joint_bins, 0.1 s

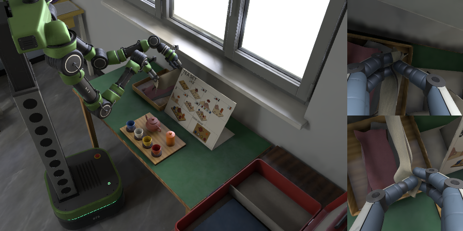R joints -24 13 108 21 -82 107, 590 5 180, 49 -9 -86, -2 -100 9, 0, tips 0 11 138, 12 20 145, -12 22 145. L joints -11 32 75 42 -59 105, 769 16 187, 50 -14 -86, 26 -92 30, 0, tips 0 -9 139, 12 -21 145, -12 -20 144. Torso joints 595. Base. Camera -18 -1435 1338, 33 65 -69, 89 -45 0

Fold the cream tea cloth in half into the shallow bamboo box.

126 127 124 126 133 127 0 128 128 128 128 128 128 128 128 128 129 127 124 133 131 122 0 128 128 128 128 128 128 128 128 128 128 128 128 128
